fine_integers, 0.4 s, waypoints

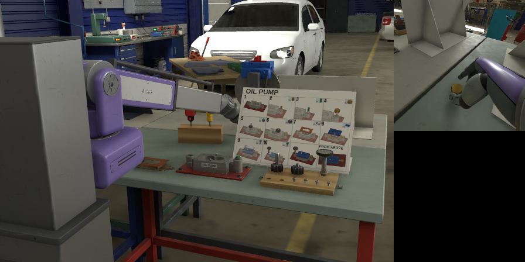R 941 -220 33, 53 12 -84, 22 -97 0, 22, tips 15 20 122, 15 78 123, 6 36 87, -8 31 78, -18 32 70. Base. Camera -865 -638 563, 90 34 -27, 34 -94 -3
94084,-22026,3300,-29363,-3352,-8686,2225,1537,2014,12227,1529,7844,12326,587,3633,8665,-846,3150,7826,-1808,3230,7018,0,0,0

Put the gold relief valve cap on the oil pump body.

93977,-21781,1745,-29298,-3327,-8734,1485,1541,2830,12226,1527,7880,12325,579,3626,8667,-847,3138,7774,-1789,3237,7050,1,-5,0
